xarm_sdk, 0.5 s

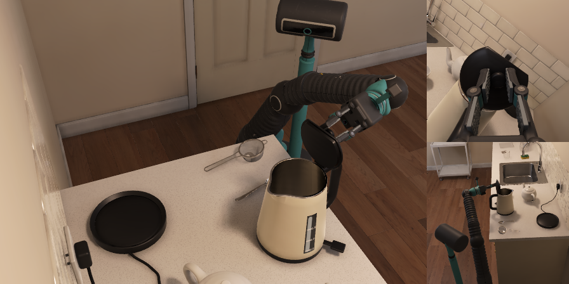R 543 355 1188, 93 -37 6, -33 -73 60, 23. Camera 1349 449 1824, -69 -31 -65, -40 91 -1
arm.set_servo_cartesian([542.7, 354.6, 1188.3, 84.1, -52.9, 72.9])
arm.set_gripper_position(204)

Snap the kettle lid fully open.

arm.set_servo_cartesian([538.7, 356.8, 1186.8, 81.1, -52.2, 73.9])
arm.set_gripper_position(311)
